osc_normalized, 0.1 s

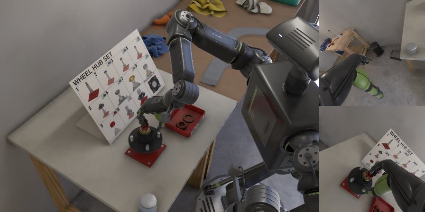R 454 -76 169, 3 -2 -100, 82 -57 3, 42, tips 15 18 125, 24 74 125, 6 75 124, -10 40 66, -22 39 59. L 398 362 225, 0 0 -100, -100 0 0, 96, tips 15 12 123, 21 -106 124, 4 -106 125, -13 -107 122, -28 -104 102. Base. Camera 539 612 989, -11 -68 -72, -99 16 0

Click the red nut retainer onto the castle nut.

[0.002, -0.002, 0.033, 0.000, 0.000, 0.000, 0.11, 0.000, 0.000, 0.000, 0.000, 0.000, 0.000, 0.000, 0.000, 0.000, 0.000, 0.000, 0.000, 0.000, 0.000, 0.000, 0.005, 0.000, -0.002, 0.000, 0.000, 0.000, -1.00, 0.000, 0.000, 0.000, 0.000, 0.000, 0.000, 0.000, 0.000, 0.000, 0.000, 0.000, 0.000, 0.000, 0.000, 0.000, 0.000, 0.000, 0.000]
